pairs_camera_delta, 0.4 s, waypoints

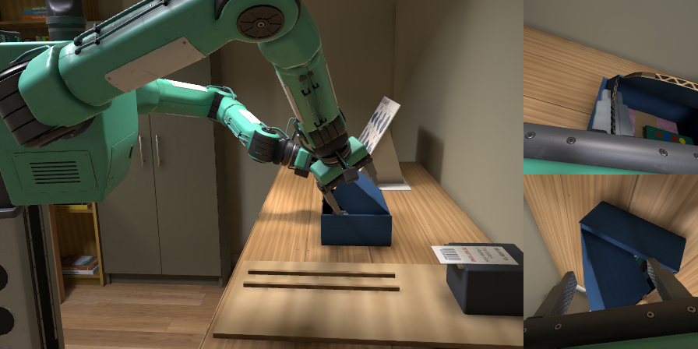R 200 40 1066, 42 65 64, -81 58 -6, 92. L 204 -9 1272, 95 31 -1, -4 11 -99, 2. Base. Camera 392, -3 -98 -21

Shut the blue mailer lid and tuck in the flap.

R: position x=+3 y=+20 z=+12 rotation rx=-0.1 ry=-0.6 rz=-0.2 | L: position x=+1 y=+2 z=+1 rotation rx=-0.1 ry=-0.3 rz=+0.5 grip=-2 | base forward=+0 left=+0 turn_left=+0.0
